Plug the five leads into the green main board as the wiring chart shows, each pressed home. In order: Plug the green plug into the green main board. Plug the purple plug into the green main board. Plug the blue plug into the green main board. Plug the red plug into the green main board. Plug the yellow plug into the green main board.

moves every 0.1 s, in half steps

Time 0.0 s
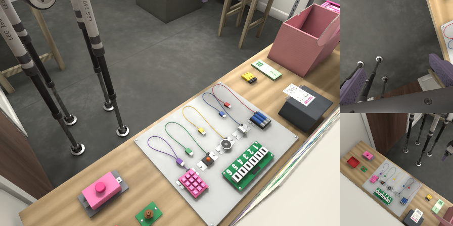C553 R521594461508600498549495413110e450578505

hold
R494502488499504498500e494494505
R484506468500508496500e492494506
R468510442500514491500
R455516417498520488500
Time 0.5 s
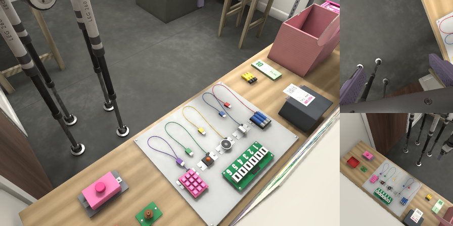C553 R517596453512599498542493410110e449578506

R448516403496526484500
R446520400498528483500e504514498
R446520400499526485500e502492499
R445518398499526485500e500468500
R443518399497526486500e499450498
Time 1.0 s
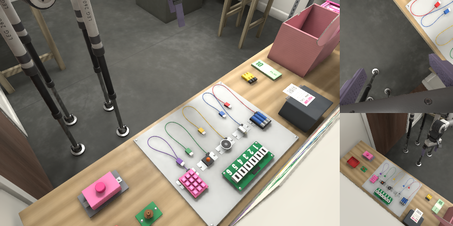C553 R505600430523597493522488403110e449578506

R443520399496528484460e509458486
R445518398496526484460e524480476
R447520397496526484460
R447518397497526486500
R445520398499528485463
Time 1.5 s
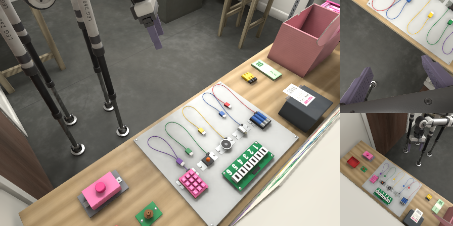C553 R489605402535592484495485401079e455573500

R443520399499528485500
R445520398496526484500
R445518398496526484500
R445518398496526484500
R446518400499528485500
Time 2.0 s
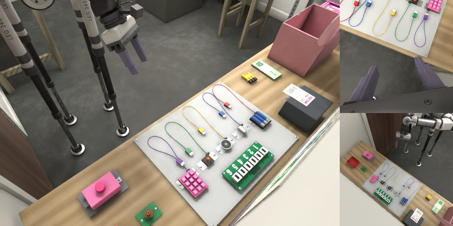C553 R476610377542587473470486406064e468570482

R446520400499528485500
R445518398496526484500
R443518399496526484500
R444518401498526483500
R446520400499526485500
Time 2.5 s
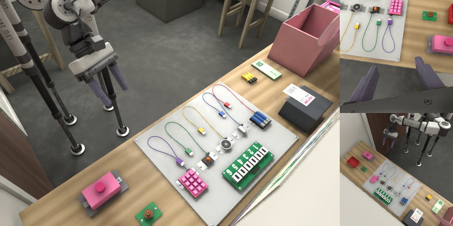C553 R463614354546581463450490414064e478568455

R445520398497526486500
R445518398497528486500
R446518400498528483500
R444518401498526483500
R450516411497524486500
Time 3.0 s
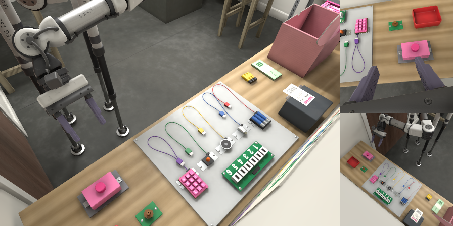C553 R448620326547573451429498429064e479567426

R462514430497518490500
R478508457499512494500
hold
hold
R501500502
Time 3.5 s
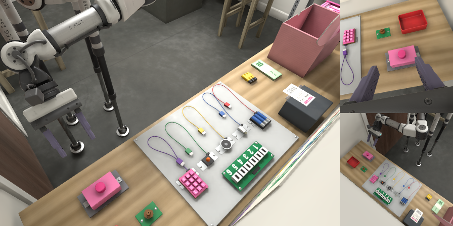C553 R444621319546571447424500435064e477568416

hold
hold
R500500500 B501503500
B503508500
B505514500
B508520500
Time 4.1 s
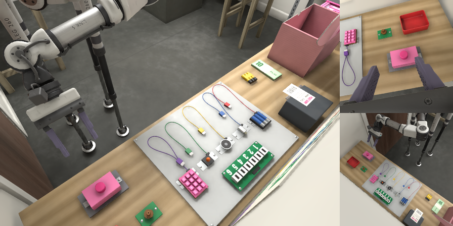C553 R447621319546571447424500435064e480568416

B510525500
B511530500
B512534500
B514538500
B516540500
